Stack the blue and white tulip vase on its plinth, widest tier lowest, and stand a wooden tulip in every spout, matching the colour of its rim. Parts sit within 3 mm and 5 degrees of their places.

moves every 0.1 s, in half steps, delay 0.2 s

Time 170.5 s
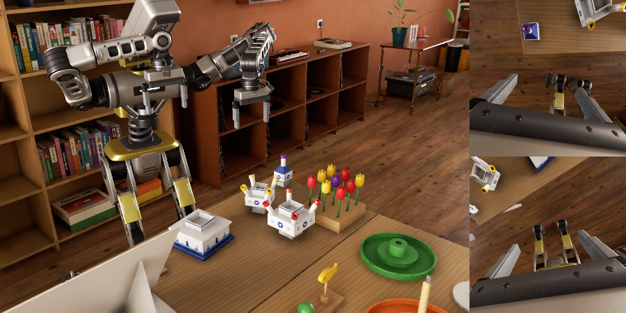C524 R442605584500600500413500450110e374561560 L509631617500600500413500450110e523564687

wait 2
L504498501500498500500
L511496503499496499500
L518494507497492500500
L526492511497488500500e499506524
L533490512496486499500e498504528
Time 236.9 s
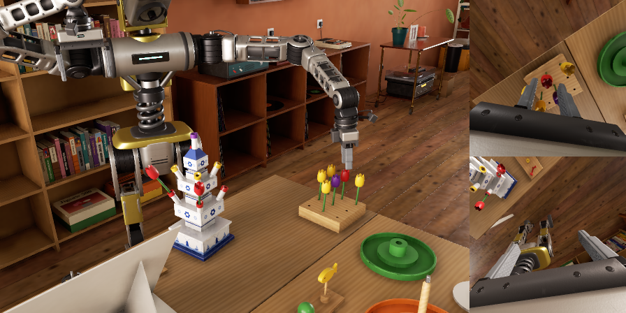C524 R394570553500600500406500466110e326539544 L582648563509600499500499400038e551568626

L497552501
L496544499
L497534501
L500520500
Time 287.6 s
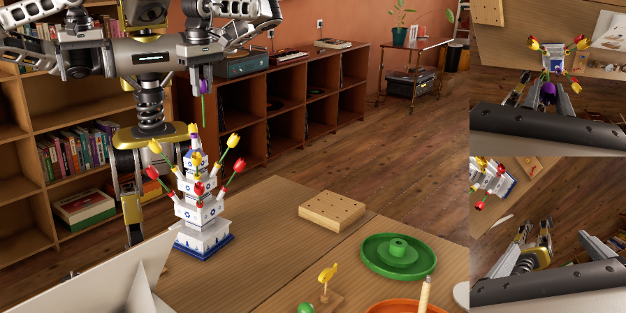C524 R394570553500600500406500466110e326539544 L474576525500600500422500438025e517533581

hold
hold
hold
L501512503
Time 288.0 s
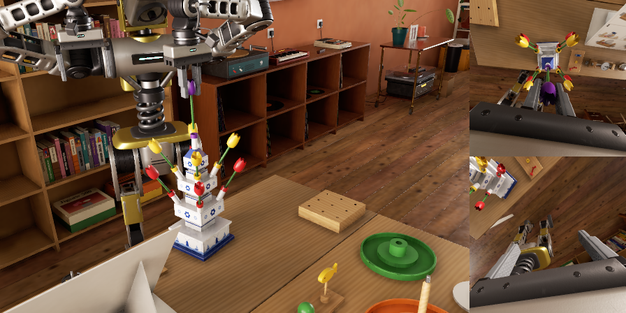C524 R394570553500600500406500466110e326539544 L469576521500600500421500438025e513533577

L501526503502500501500
L500532500
L500532500e504508498
L500532500e506508499
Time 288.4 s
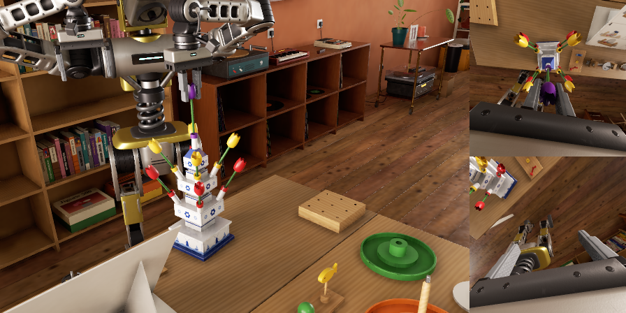C524 R394570553500600500406500466110e326539544 L469580522500600500421500438025e514534577

L500530500e505512496
L500526500e504510498
L500518500500500500518
L500510500
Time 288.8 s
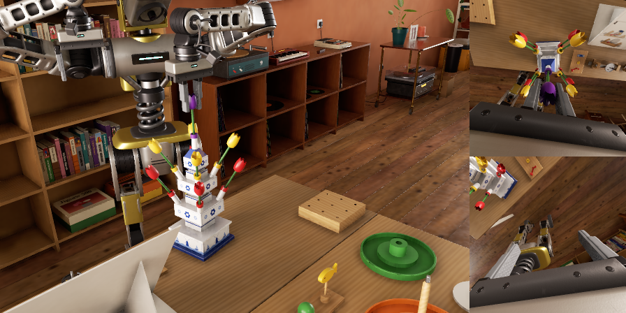C524 R394570553500600500406500466110e326539544 L469586522500600501421500438025e515537577

hold
hold
hold
hold
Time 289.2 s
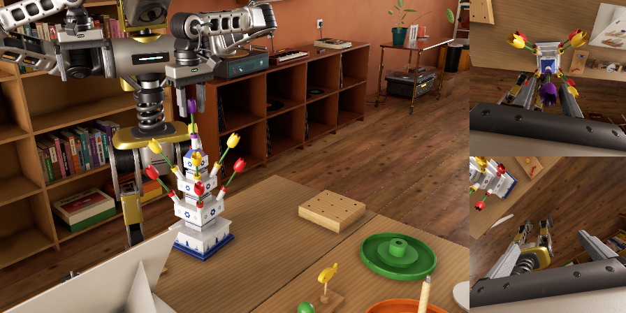C524 R394570553500600500406500466110e326539544 L469588521500600501421500438043e515538576

hold
hold
hold
hold
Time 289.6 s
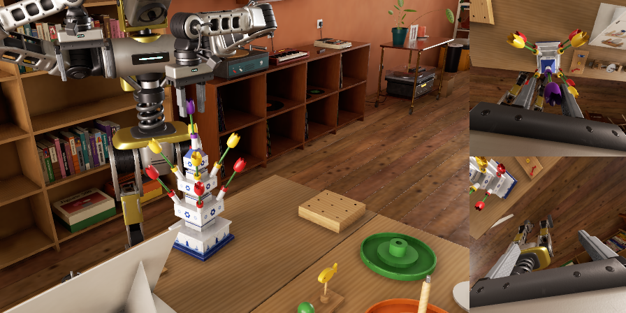C524 R394570553500600500406500466110e326539544 L469588521500600501421500438043e515538576

L500476500
L499448502
L501420506
L505408513500500500509
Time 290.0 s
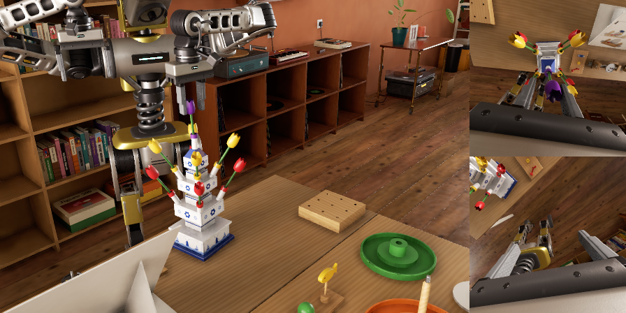C524 R394570553500600500406500466110e326539544 L469585521500600501421500438043e515537577

L517418538e510460531
L531442565500500500510
L540478583
L545508591500500500510
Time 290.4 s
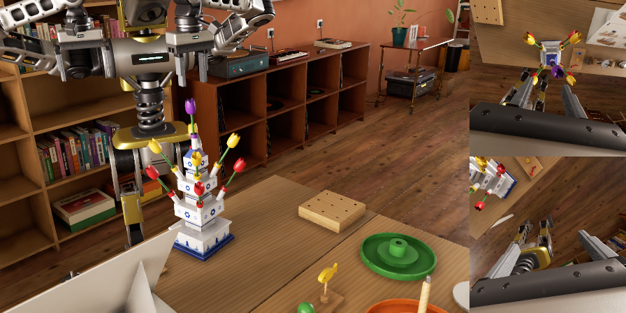C524 R394570553500600500406500466110e326539544 L471568527500600500421500438062e514530580

L545530591
L540538587503500499510
L533536573e550518558
L523528555
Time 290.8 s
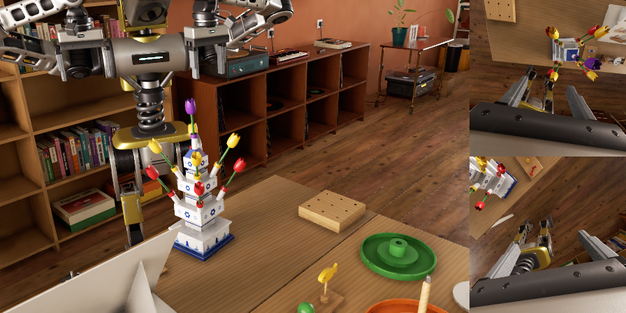C524 R394570553500600500406500466110e326539544 L480570546500600500421500439082e529530594

L513516531
hold
hold
L499500497500500500500
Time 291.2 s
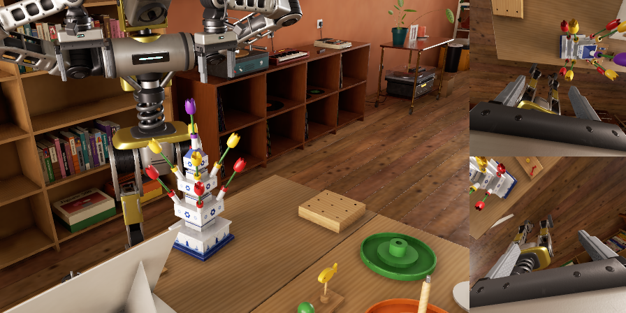C524 R394570553500600500406500466110e326539544 L485575556500600501421500439082e536533603

hold
L500500500
hold
hold
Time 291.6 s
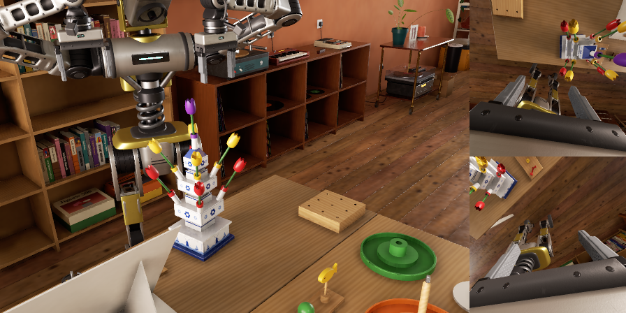C524 R394570553500600500406500466110e326539544 L485575555500600501421500438082e537534603

hold
hold
hold
hold
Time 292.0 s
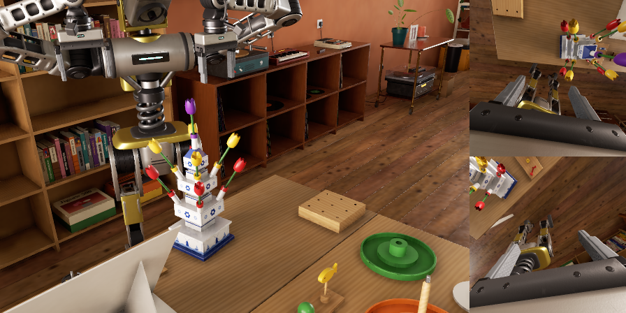C524 R394570553500600500406500466110e326539544 L484575556500600501421500439082e537534603

done
